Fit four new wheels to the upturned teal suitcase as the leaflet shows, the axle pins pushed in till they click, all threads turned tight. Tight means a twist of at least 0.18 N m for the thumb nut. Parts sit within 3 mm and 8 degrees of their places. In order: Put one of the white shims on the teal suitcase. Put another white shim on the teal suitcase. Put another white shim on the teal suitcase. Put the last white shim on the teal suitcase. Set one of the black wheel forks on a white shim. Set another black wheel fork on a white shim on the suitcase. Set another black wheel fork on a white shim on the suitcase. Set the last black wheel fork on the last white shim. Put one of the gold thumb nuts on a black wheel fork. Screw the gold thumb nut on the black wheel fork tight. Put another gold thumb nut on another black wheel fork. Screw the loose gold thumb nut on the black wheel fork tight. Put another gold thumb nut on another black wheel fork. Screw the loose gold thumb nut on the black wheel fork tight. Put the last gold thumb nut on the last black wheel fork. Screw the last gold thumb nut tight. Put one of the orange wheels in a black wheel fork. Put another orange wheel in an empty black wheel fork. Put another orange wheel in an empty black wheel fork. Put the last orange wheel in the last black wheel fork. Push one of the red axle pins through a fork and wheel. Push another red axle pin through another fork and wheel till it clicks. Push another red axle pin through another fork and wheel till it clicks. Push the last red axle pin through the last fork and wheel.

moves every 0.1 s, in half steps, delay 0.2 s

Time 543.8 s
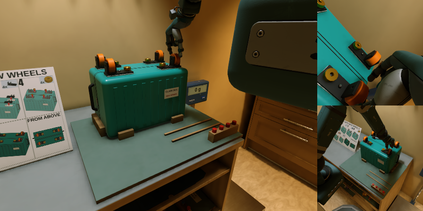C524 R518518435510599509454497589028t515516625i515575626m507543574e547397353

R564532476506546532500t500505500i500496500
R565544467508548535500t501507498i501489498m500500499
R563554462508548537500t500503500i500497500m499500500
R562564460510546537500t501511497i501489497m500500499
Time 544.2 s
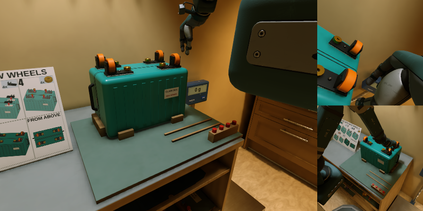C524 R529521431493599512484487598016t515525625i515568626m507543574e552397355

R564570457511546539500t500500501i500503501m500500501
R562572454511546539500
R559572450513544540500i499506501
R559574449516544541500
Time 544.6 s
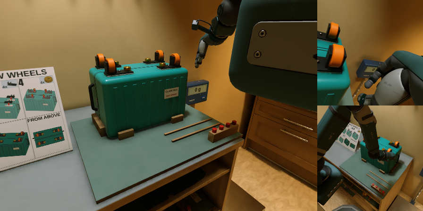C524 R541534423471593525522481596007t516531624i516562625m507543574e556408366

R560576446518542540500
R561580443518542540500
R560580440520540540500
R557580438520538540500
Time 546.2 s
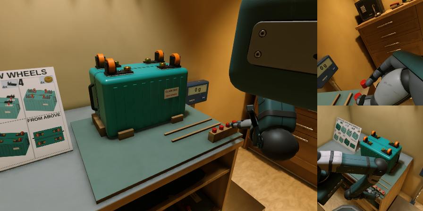C524 R571578389456541580588503547012t515528625i515566625m507543574e579487384

R488516521504494499500
R488516521
R491514518502496499500
R494510513
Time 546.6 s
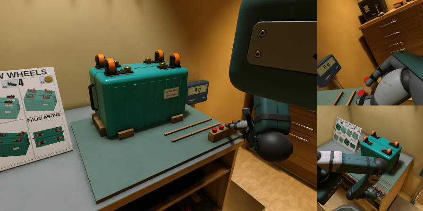C524 R569581393454539580587501550012t515528625i515566625m507543574e576489384

R496506506502498499500
hold
hold
hold
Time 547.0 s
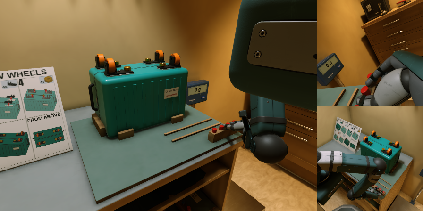C524 R567583395453538579586500551012t515528625i515566625m507543574e575490383

Rt500506500i500496501
hold
Rt500506500i500495500
Rt500506500i501493500
Rt500502499i501496499
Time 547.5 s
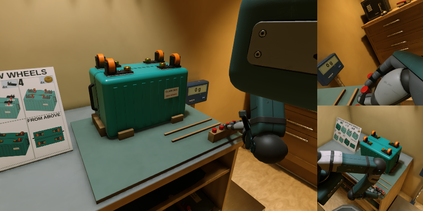C524 R567583395453538579586500551005t515533625i515562626m507543574e575490383

Rt500505498i501494498m500500499
Rt500509497i501491497m500500497
Rt501511497i501491497
Rm500500497
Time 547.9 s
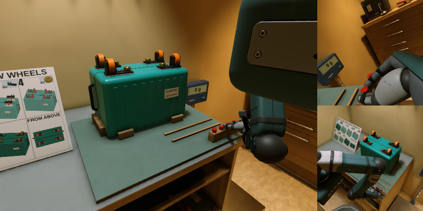C524 R567583395453538579586500551003t515534624i516560626m507543573e575490383

Rm500500497
Ri502491497m500500497
Rm500500497
hold
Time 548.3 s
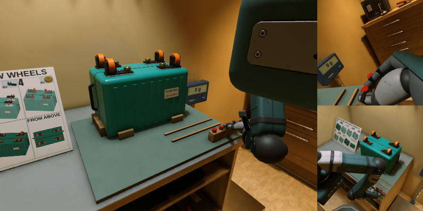C524 R567583395453538579586500551003t515534625i516560626m507544570e575490383

R500492500i501491497m500500497
R500480500
R500472500m500500497
R500468500
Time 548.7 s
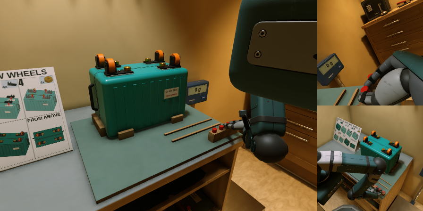C524 R567581395453539579586500551003t515534625i516560625m507544566e575488384

R501466502m500501497
R501464502
R496456508497500505500
R493446517491500511500
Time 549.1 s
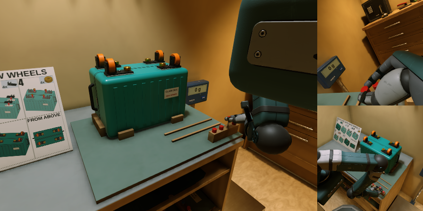C524 R568574395453539579586500551003t515534625i516560625m507545563e575482385

R486440534486500520500
R479436551479502530500
R474434566472504537500
R468434574465508539500
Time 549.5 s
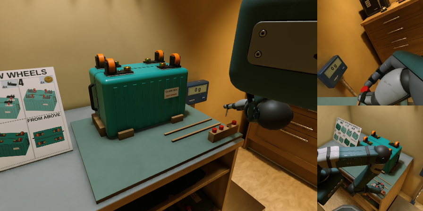C524 R565562402448540576585517549003t515534625i516560625m507545563e572461388

R463436578461512541500
R461440579458516539500
R460442581457518536500
R457444584456522532500
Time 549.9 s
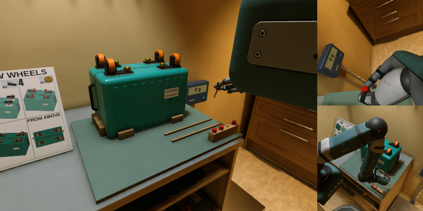C524 R557549417442543570578552533003t515534625i516560625m507545563e564426379

R454446583455524528500
R452450582455526524500
R447454581454528520500
R443456581455530515500
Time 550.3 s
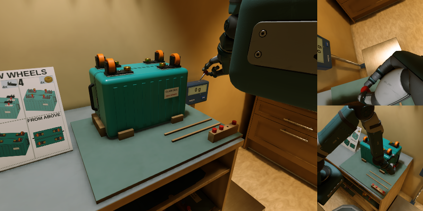C524 R547537435444552565568574500003t515534625i516560625m507545563e558408367

R440458579455532511500
R436460579456532507500
R431464576456532502500
R430468574460532499500
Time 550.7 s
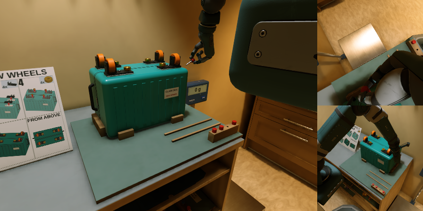C524 R535529452453567558556573462003t515534625i516560625m507545563e552411368

R433472569463530496500
R438476561470526493500
R448484541479518494500
R461498517488510496500
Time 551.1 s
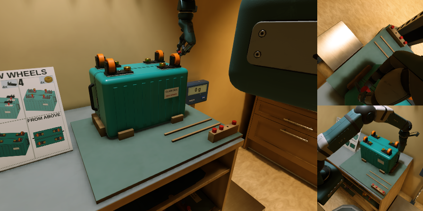C524 R521523465466582546546557432003t515534625i516560625m507545563e543430379

R474504505495504497500
hold
R498500501500500500500
Rt502510497
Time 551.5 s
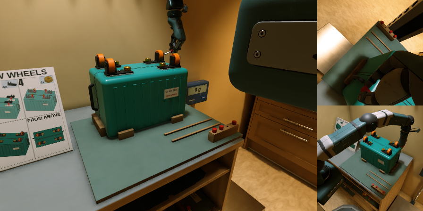C524 R515523467471586543544552427003t515534625i516560625m507545563e539441382

hold
R497498499
R493496498
R490498497
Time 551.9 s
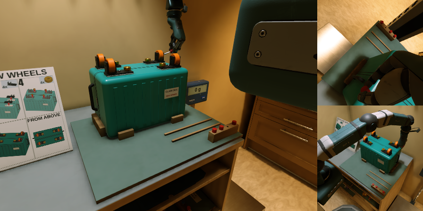C524 R515523467471586543544552427003t516534625i516560625m507545563e539441382

R490500497
R492502496
R492504496
R493502498
